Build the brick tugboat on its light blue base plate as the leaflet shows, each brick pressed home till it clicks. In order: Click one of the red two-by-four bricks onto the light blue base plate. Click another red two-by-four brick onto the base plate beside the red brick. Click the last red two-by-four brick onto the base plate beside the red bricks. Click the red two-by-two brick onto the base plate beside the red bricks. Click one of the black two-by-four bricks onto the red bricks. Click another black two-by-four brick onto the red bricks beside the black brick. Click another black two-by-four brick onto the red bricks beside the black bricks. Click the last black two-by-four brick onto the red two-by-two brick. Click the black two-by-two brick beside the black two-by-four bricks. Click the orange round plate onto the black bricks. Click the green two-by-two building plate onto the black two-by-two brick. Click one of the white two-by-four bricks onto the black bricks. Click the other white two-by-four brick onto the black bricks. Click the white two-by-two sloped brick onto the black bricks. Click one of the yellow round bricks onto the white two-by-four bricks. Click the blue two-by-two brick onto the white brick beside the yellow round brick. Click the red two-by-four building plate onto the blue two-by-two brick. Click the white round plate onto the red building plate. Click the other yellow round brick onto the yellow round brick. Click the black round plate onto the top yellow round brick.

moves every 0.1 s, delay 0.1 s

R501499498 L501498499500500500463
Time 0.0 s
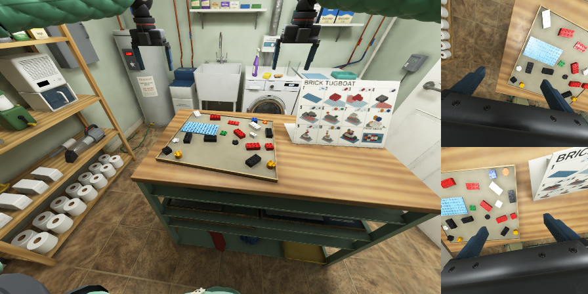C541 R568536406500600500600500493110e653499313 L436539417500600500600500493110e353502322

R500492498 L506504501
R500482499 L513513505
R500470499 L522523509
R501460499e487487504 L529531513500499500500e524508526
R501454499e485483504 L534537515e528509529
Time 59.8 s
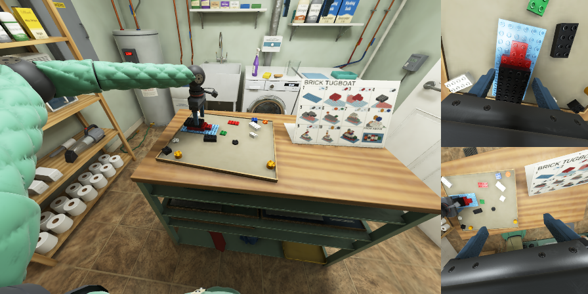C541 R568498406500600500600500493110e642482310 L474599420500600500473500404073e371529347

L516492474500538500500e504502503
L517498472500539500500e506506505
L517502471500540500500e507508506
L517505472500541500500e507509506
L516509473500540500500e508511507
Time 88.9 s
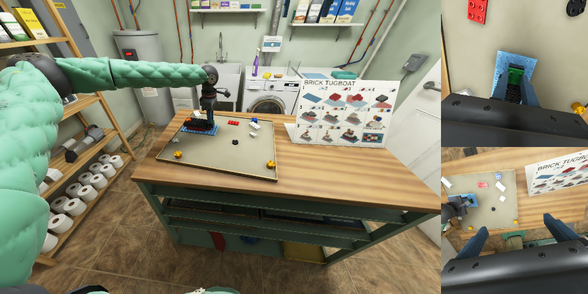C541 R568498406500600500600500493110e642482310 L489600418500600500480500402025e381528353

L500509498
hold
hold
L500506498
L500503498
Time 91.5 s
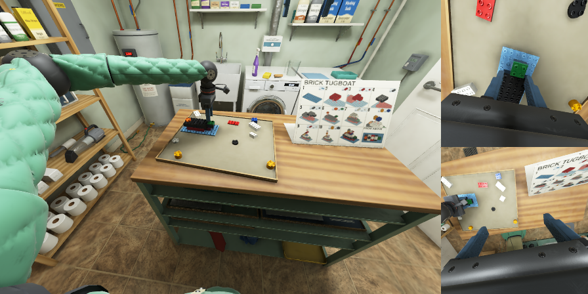C541 R568498406500600500600500493110e642482310 L486596421500600500486500401041e380526352

L472502544500481500500e510509507
L472507544500481500500e513511509
L473511542501481500500
L476514538501482500500
L477516535501483500500
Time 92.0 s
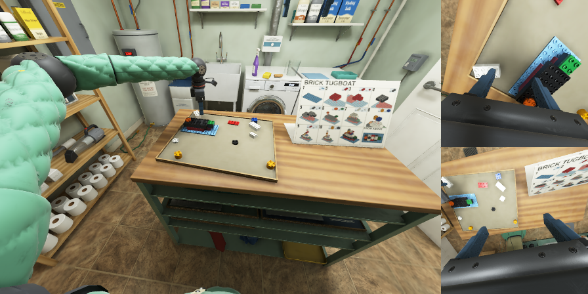C541 R568498406500600500600500493110e642482310 L473598443500600499520499402073e383528354

L483514527501486500500
L488510518501490501500e516510509
L495504508
L498500502
hold
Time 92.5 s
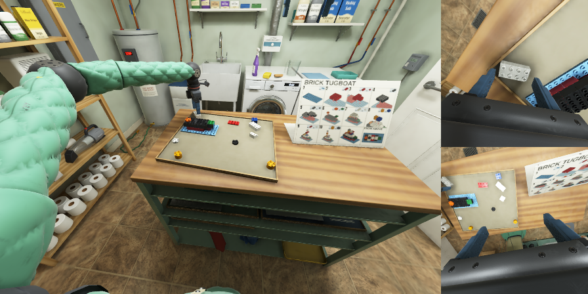C541 R568498405500600500600500493110e642482309 L465605456500600500540500409073e387532356

hold
hold
hold
hold
L501498499
hold
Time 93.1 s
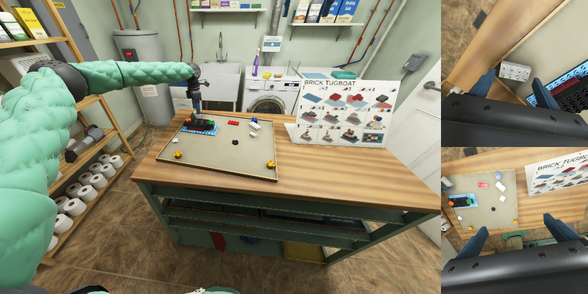C541 R568498405500600500600500493110e642482310 L465605456500600500540500408073e386533356

hold
hold
L499507499
L499514499
L500516499
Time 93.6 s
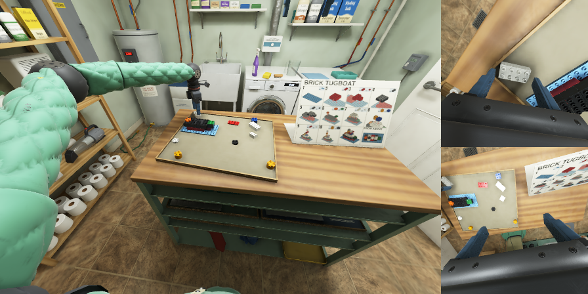C541 R568498405500600500600500493110e642482310 L465607456500600500540500408073e387533356

L500511499500499499460
L500506499500499499460
L499501499500500500460
L500498499500500500460
L500498499500500500490
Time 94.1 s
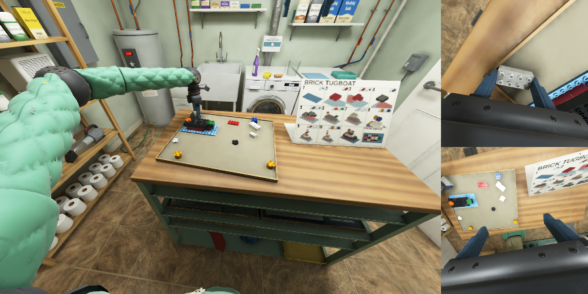C541 R568498405500600500600500493110e642482310 L465611456500600500541500409063e387536357

L500498499500500500490
L500497498500501500490
L500486498500502500500e508499503
L500475495500505500500e506492501
L501465483500512500500e498488497
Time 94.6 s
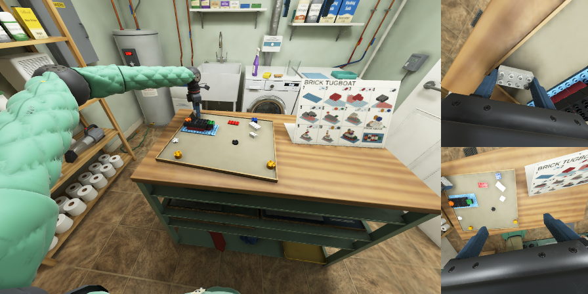C541 R568498405500600500600500493110e642482309 L465608456500600500539500408062e386535356

L500464468500519500500e487489492
L500468457500524500500e480490488
L500476450500525500500e477493486
L500488449499524500500e478498487
L500497451499522500500e480504489
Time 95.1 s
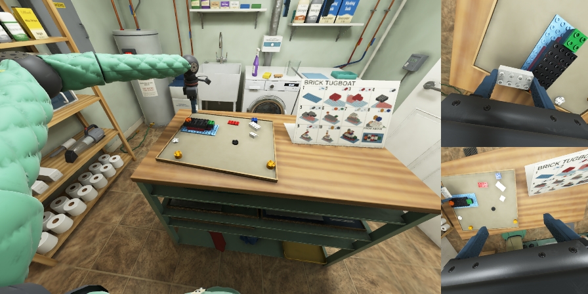C541 R568498405500600500600500493110e642482310 L465593437500600501503501400062e376527350

L501502461499517500500e487505493
L501503470499513500500e492506496
L501501484499507500500
hold
hold
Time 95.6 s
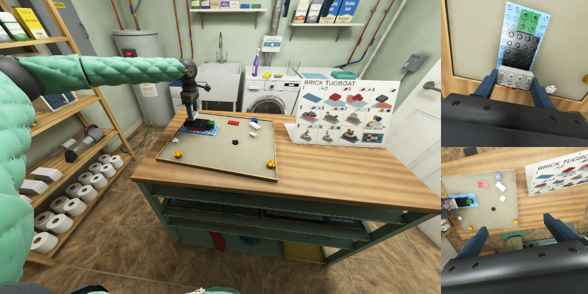C541 R568498406500600500600500493110e642482310 L466595422500600500479500402062e367527344

hold
L500505499
L500510499
L500510499
L500506499
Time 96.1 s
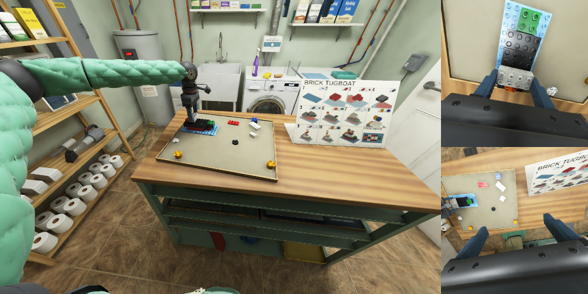C541 R568498406500600500600500493110e642482310 L466598422500600500480500402062e367528344

L499503499
L499501499
L499501499
L500503499
L500504499
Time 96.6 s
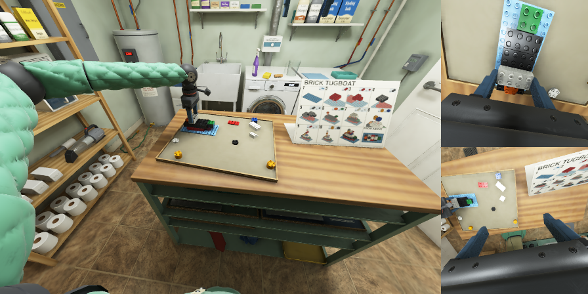C541 R568498406500600500600500493110e642482310 L466600422500600500479500402062e366530344

L500507499
L500509499
L500511499
hold
L500509499
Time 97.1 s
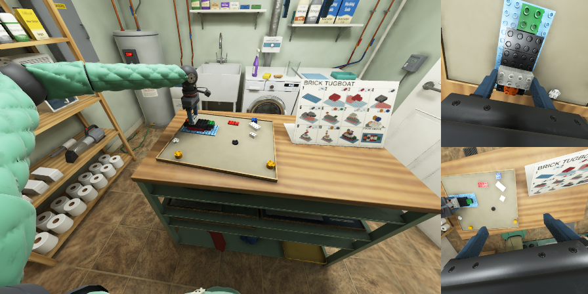C541 R568498406500600500600500493110e642482311 L466601423500600500479500402063e366531345

hold
hold
L500504499e504502503
L500500499500500500511e506500504
hold
hold
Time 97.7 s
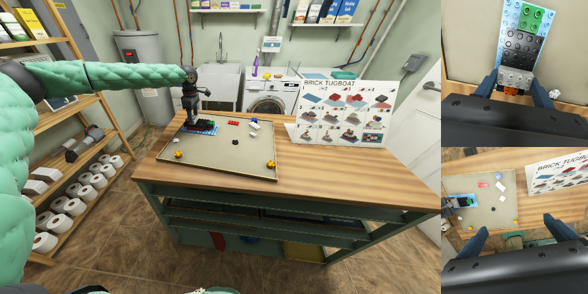C541 R568498406500600500600500493110e642482311 L466600423500600500479500402062e367529345

hold
L500496498
L500485498
L504475498500498500500
L521476499500493500500
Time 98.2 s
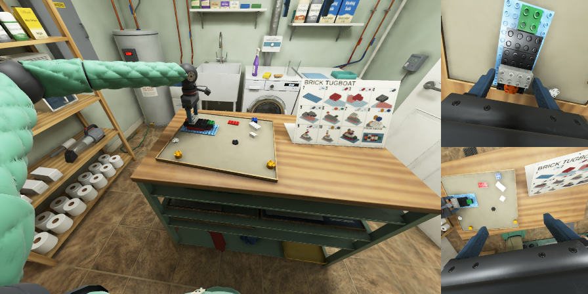C541 R568498406500600500600500493110e642482310 L466598422500600500480500402073e366529344

L540484499500489500500e534493520
L553493500500486500500e546493526
L557499500500485500500e547496525
L557504499500485500500e549501525
L556505498500486500500e550504524
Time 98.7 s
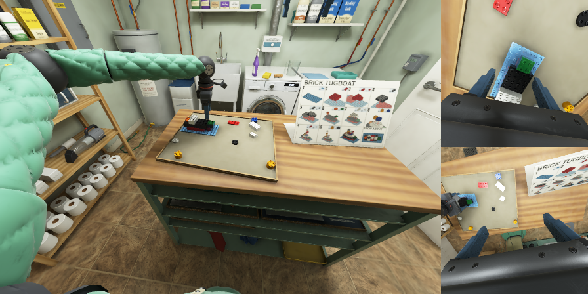C541 R568498406500600500600500493110e642482310 L488593423500600500502500400073e381524352

L555506498501486500500e551504522
L556508498501485500500e551506520
L554509499500485500500e553508519
L554510499500485499500e553509517
L555511500501485499500e556511516
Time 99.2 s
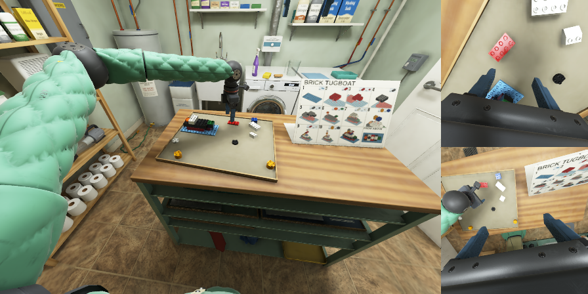C541 R568498406500600500600500493110e642482310 L517598423499600499528500404073e404524361

L553511500501486500500e554513513
L551510499500487500500e554513511
L547509498500487499500e551513509
L536506499501490499500
L525504499501493499500
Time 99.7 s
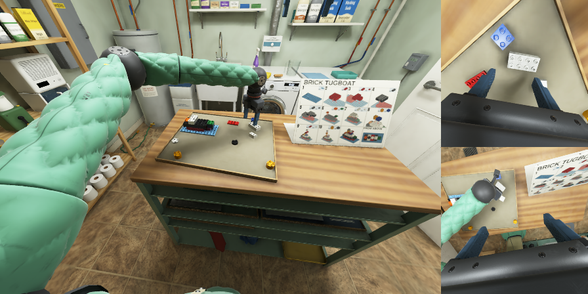C541 R568498405500600500600500493110e641482310 L543604423500600499551500414073e429526367

L512501499
L504500499500499500500
hold
hold
hold
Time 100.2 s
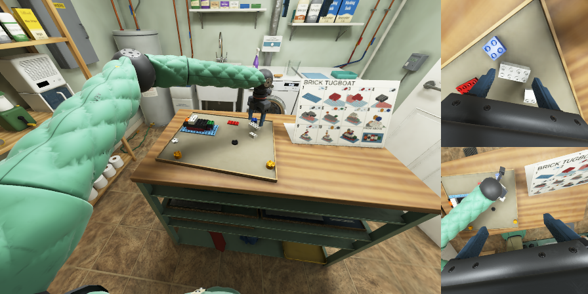C541 R567498405500600500600500493110e641482310 L548605423500600500554500416073e436528367

hold
L498497499
hold
hold
hold
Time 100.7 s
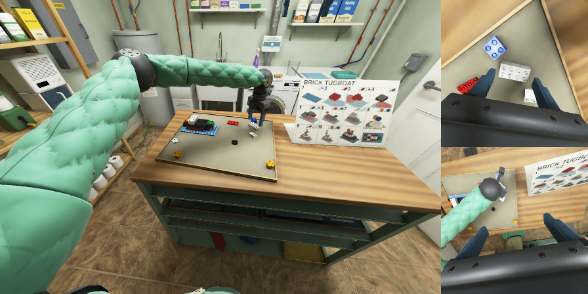C541 R567498405500600500600500493110e641482310 L548605423500600500554500416073e436528367

hold
L499507499
L499514499
L499516499
L499511500e508511502
L498506499
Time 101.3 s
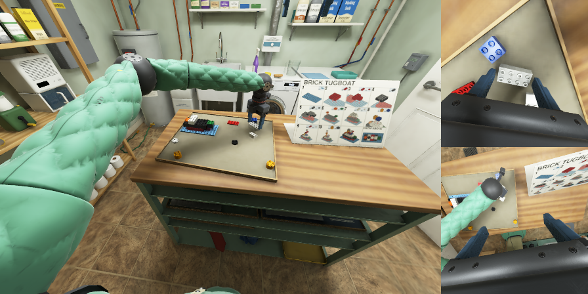C541 R568498406500600500600500493110e641482310 L548610423500600500554500416073e436530368

hold
hold
L499498499500500500460
L499499500500500500460
L499499499500500500460
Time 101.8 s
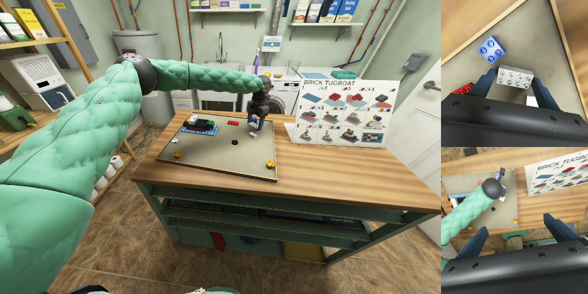C541 R568498405500600500600500493110e641482310 L548611423500600500554500416073e436530368

hold
L499498499500500499490
L499498499500500499490
L499496499500501500490
L498485499501502500500
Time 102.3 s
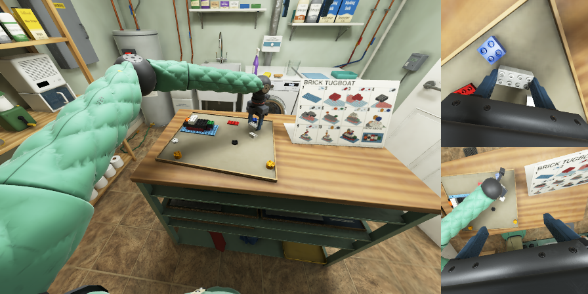C541 R567498405500600500600500493110e641482310 L548611423500600500554500416062e436531368

L494474499501504500500
L477469498500508500500e484491497
L460471497500513500500e470491496
L447477498500516500500e457496494
L442484497499517500500e456501494
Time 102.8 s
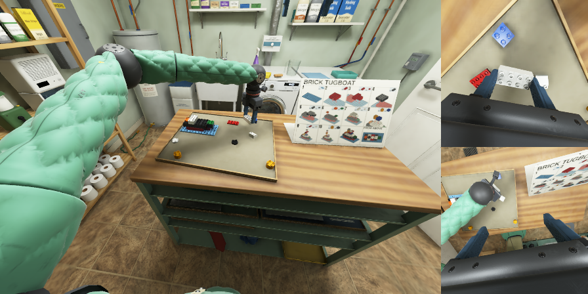C541 R567498405500600500600500493110e641482310 L537599423500600501541501409062e427525366

L441488498499516500500e455503492
L441489498500516500500e454503490
L443489497500516501500e457505489
L443489496500516501500e458504487
L440489497499517500500e457505485
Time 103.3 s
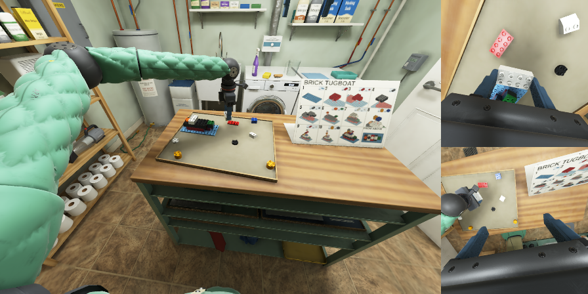C541 R568498405500600500600500493110e642482310 L508594422500600501513501401062e400523360

L441490497499517500500e457506483
L443492497500516500500e462507484
L446495497500514500500e465508484
L457499498500511500500
L471502498500508501500
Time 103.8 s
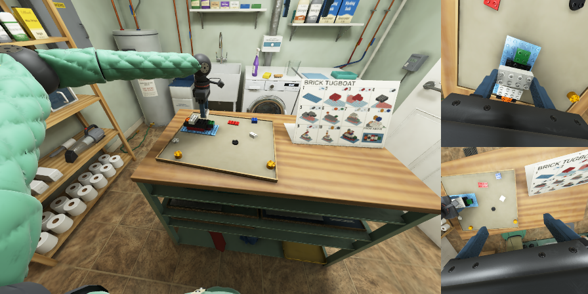C541 R568498406500600500600500493110e642482310 L479590421501600500485500401062e377524349

L486502499500505501500
hold
L500499499
hold
hold
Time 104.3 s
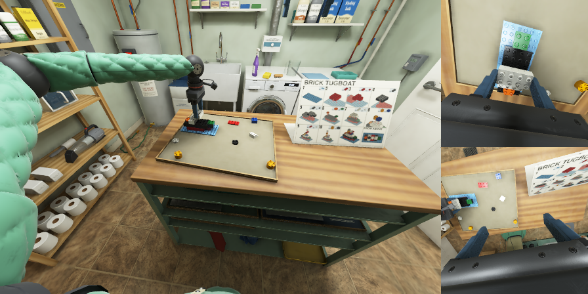C541 R568498406500600500600500493110e642482310 L473592420500600500479500402062e371525346

hold
L501498499
L502498499
hold
hold
hold
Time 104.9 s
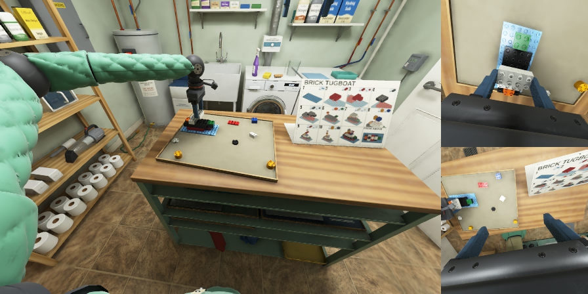C541 R568498406500600500600500493110e642482310 L474591420500600500479500402062e371525346

L500504499
L500510499
L500512499
L500509499
L499507499
L498507499e505504504
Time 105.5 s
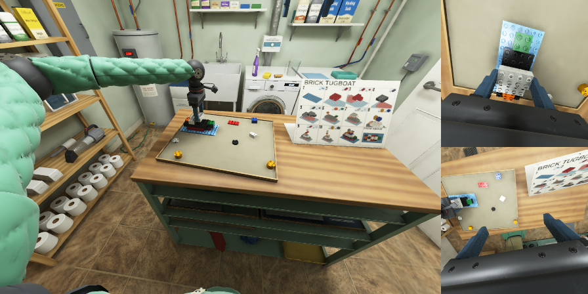C541 R568498406500600500600500493110e642482310 L474596421500600500479500402062e371528347

L498506499
L499505499
L500506499
L500507499
L500508499
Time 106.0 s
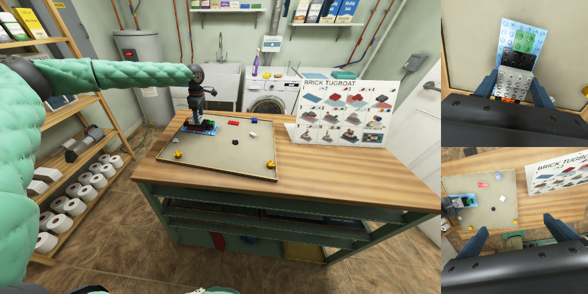C541 R568498406500600500600500493110e642482310 L473599421500600500479500402062e371529347

L500510499
L500511499
hold
hold
hold
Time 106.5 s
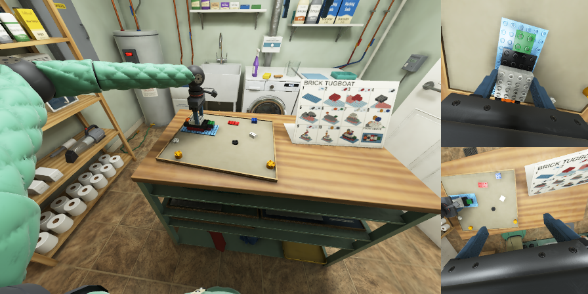C541 R568498406500600500600500493110e642482311 L473600421500600500479500402062e371529348

L500504499
L500500499500500500511
L500499499
hold
hold
L500494497
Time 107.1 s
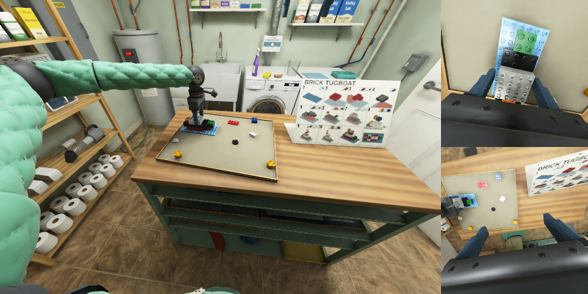C541 R568498406500600500600500493110e642482310 L473601421500600500479500402073e371529347

L501485498500499500500
L504476498500497500500e509492504
L521477494500491500500e519490509
L540485489500485500468e531491516
L553495486500482500500e540495521
